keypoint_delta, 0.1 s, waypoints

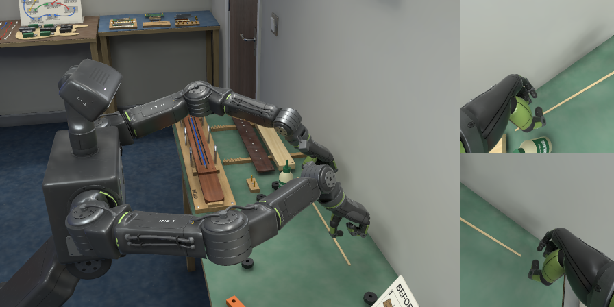R 299 810 1017, -1 100 0, 98 1 20, 11, tips 17 28 107, 18 65 108, 7 43 74, -10 40 66, -22 40 60. L 261 798 1272, -1 100 0, -98 -1 -18, 12, tips 17 -27 106, 18 -64 107, 6 -43 74, -10 -40 66, -22 -39 59. Base. Camera 916, 0 48 87, 100 0 0

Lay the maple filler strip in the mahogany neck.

R513520516508500494499499491t500500500i500499500m500500500r500500501l500500500 L505526514512501483503500480t500497500i500500500m499500500r500500500l501500500 B500499500
